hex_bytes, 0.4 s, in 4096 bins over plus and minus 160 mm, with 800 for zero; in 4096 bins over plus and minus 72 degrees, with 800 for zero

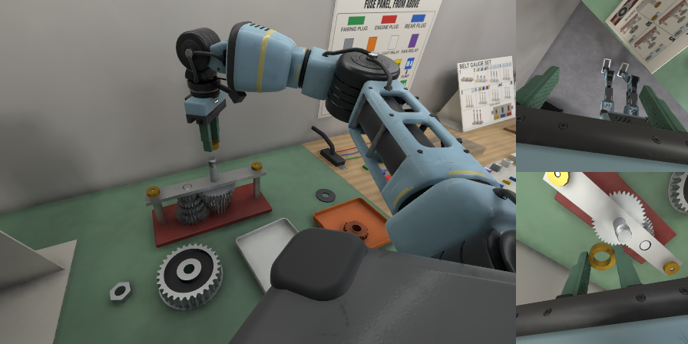R -115 288 526, 0 100 2, -26 1 -96, 33. L -414 93 -107, 0 100 0, 59 0 81, 110. Base. Head -54 36. Camera 491, 0 58 81, 100 0 0

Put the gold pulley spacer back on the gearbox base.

8889AB82280B800425FF9800800800800800800000800800800800800
